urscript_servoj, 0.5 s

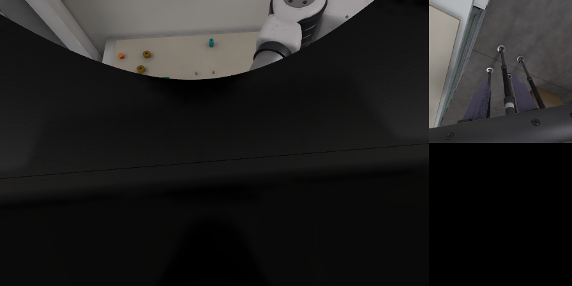R joints 25 99 83 102 -112 -98 101, 325 -446 1017, -13 17 -98, -77 -64 -1, 36. Torso joints 657. Base. Head -5 69. Camera 226 -5 1422, 36 -3 -93, -8 -100 0
servoj([0.4307, 1.7244, 1.4423, 1.7877, -1.9575, -1.7107, 1.7606])
rq_move(172)
set_torso([0.657])
set_base([0.000, 0.000, 0.0000])
set_head([-0.0844, 1.1987])

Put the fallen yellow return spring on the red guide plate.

servoj([0.4398, 1.7113, 1.4497, 1.7859, -1.9471, -1.7067, 1.7696])
set_base([0.000, 0.000, 0.0003])
